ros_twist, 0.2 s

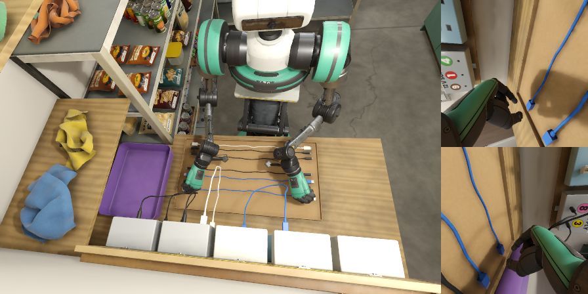R 491 -285 52, 17 -70 -70, 97 25 -1, 10, tips 15 29 124, 16 64 126, 7 43 74, -10 40 66, -21 39 59. L 447 229 54, 1 71 -71, -100 1 -1, 10, tips 15 -29 125, 15 -65 125, 6 -44 75, -10 -40 66, -22 -39 59. Base. Camera 699 50 1034, -38 -21 -90, -20 97 -14

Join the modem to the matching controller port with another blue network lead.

right_twist: {linear: {x: 0.035, y: 0.015, z: -0.036}, angular: {x: 0.06, y: -0.03, z: -0.33}}
right_gripper: {position: 0.010}
right_thumb: {thumb_x: 0.000, thumb_y: 0.000, thumb_z: 0.000}
right_index: {index_x: 0.000, index_y: 0.000, index_z: 0.000}
right_middle: {middle_x: 0.000, middle_y: 0.000, middle_z: 0.000}
right_ring: {ring_x: 0.000, ring_y: 0.000, ring_z: 0.000}
right_little: {little_x: 0.000, little_y: 0.000, little_z: 0.000}
left_twist: {linear: {x: -0.005, y: 0.010, z: -0.049}, angular: {x: 0.00, y: 0.00, z: 0.27}}
left_gripper: {position: 0.011}
left_thumb: {thumb_x: 0.000, thumb_y: 0.000, thumb_z: 0.000}
left_index: {index_x: 0.000, index_y: 0.000, index_z: 0.000}
left_middle: {middle_x: 0.000, middle_y: 0.000, middle_z: 0.000}
left_ring: {ring_x: 0.000, ring_y: 0.000, ring_z: 0.000}
left_little: {little_x: 0.000, little_y: 0.000, little_z: 0.000}
cmd_vel: {linear: {x: 0.000, y: 0.000}, angular: {z: 0.00}}
